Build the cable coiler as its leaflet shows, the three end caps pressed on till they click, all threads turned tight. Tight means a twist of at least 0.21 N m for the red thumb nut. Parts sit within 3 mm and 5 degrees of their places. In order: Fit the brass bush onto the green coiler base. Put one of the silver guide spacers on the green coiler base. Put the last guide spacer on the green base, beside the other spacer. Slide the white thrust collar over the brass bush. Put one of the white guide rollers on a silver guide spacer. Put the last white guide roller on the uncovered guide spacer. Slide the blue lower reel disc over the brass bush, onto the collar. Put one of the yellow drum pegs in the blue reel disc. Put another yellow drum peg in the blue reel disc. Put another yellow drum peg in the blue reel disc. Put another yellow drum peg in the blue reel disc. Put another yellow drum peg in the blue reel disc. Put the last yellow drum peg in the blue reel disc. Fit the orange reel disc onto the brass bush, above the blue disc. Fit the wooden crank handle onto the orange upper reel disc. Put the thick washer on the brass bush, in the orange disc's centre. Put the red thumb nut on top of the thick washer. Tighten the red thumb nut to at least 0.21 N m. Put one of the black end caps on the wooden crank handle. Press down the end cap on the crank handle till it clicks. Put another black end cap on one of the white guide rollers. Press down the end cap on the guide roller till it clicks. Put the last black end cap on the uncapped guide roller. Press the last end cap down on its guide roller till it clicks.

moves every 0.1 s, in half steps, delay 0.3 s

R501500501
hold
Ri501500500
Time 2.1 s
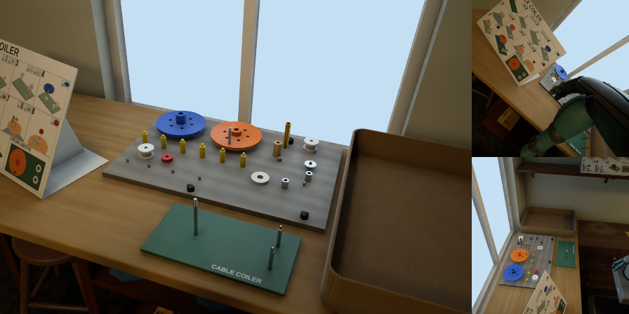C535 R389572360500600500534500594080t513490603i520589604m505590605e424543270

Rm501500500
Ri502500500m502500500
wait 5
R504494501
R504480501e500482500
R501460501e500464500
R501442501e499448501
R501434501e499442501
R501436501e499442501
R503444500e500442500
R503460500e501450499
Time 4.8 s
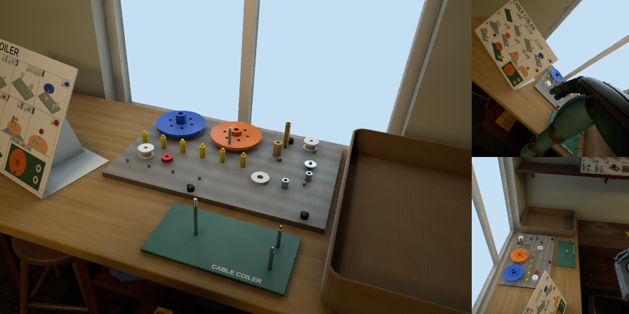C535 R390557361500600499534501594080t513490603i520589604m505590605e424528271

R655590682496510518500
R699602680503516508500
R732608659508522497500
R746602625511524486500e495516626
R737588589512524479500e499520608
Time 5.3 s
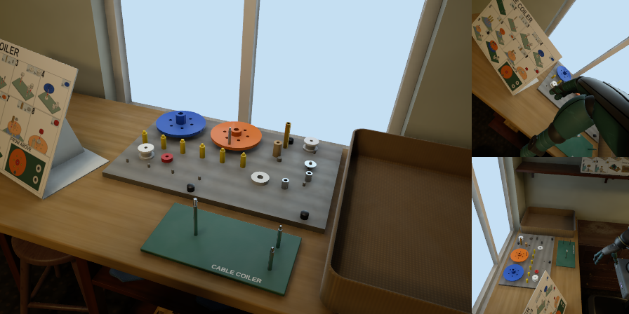C535 R403567385488599492534512593080t513490603i520589604m505590605e420524288

R699564555511520474500e499520582
R643540530508514477500e500516555
R585522512
hold
hold
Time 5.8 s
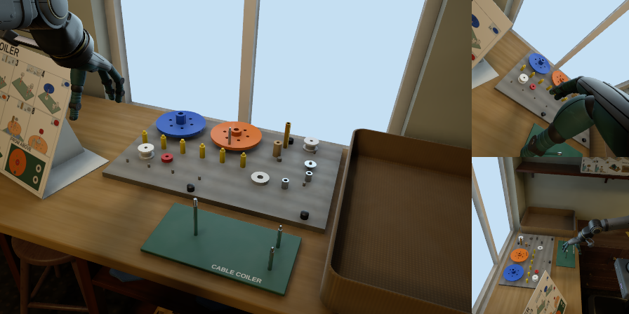C535 R446585410493600498547505588080t513490603i520589604m505590605e419526312

hold
hold
hold
B502499500
B511496500
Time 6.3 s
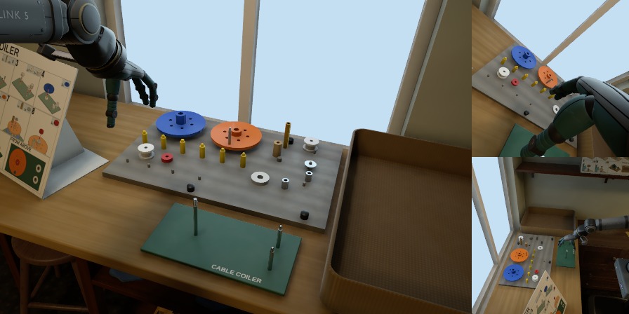C535 R457588411500600500550500586080t513490603i520589604m505590605e419528315

B523492500
B536488500
B546484500
B555481500
B559480500
R503500503 B561479500
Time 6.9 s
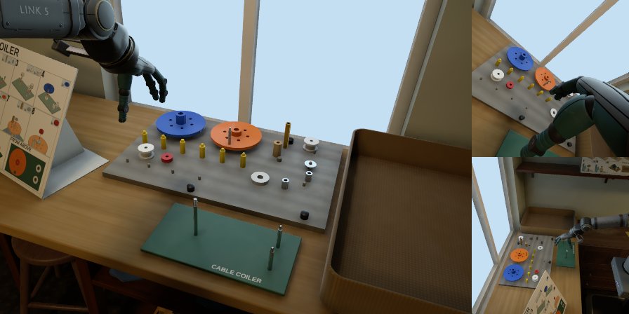C535 R463588418500600500550500586080t513490603i520589604m505590605e425528323

B559480500
B555481500
B547484500
B537488500
B524492499
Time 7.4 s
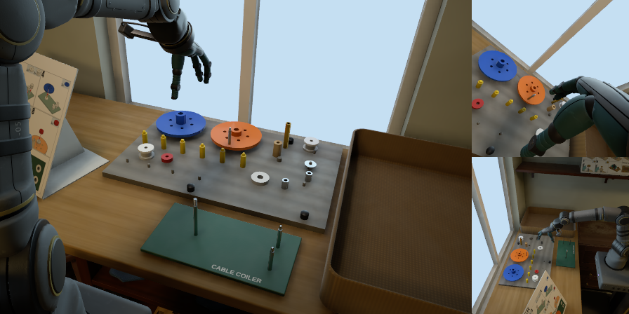C535 R483588443500600500550500586080t513490603i520589604m505590605e445528347

B511496499
hold
hold
hold
hold
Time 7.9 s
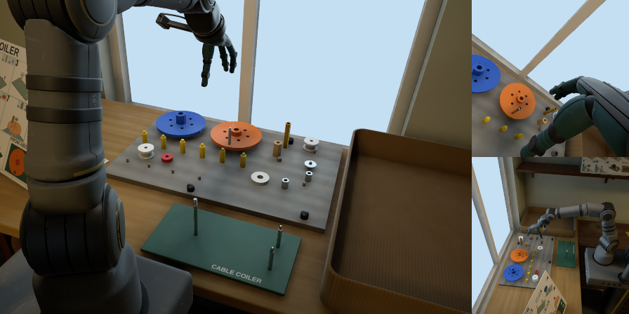C535 R495588457500600500550500586080t513490603i520589604m505590605e456528361

hold
hold
R514510508t500504501i500492501m500495500
R533522518t500510501i500487501m500489500
R557542533t500511501i500486500m500488500
R580556543t500513500i500489500m500488500
